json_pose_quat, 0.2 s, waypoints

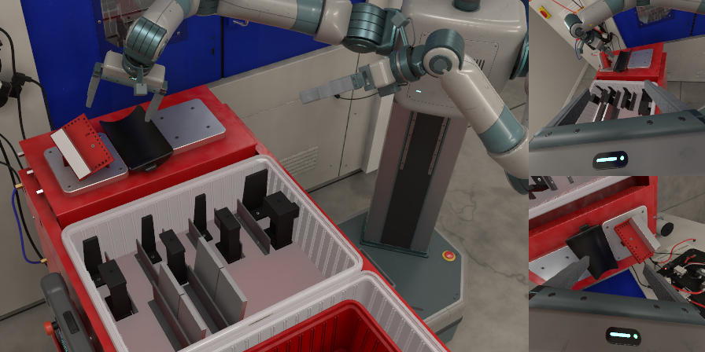R 468 -761 336, -16 -40 -90, 31 -89 34, 128. L 499 -286 508, -8 -83 -56, -88 32 -34, 128. Camera 1586 -179 1286, -71 -14 -69, -24 97 4
{"right": {"position": [0.468, -0.761, 0.336], "rotation": [0.194, 0.965, 0.138, -0.111], "gripper": 0.128}, "left": {"position": [0.499, -0.286, 0.508], "rotation": [0.274, 0.440, -0.765, 0.382], "gripper": 0.128}}

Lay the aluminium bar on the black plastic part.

{"right": {"position": [0.510, -0.772, 0.330], "rotation": [0.243, 0.965, 0.046, -0.083]}, "left": {"position": [0.498, -0.286, 0.508]}}
